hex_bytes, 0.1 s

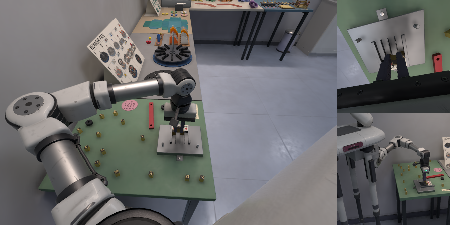R 40 496 387, 0 100 -1, -100 0 5, 13. Base. Camera 574, 0 72 69, 100 0 0

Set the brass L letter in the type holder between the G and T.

7FF801842800800800E93800800800
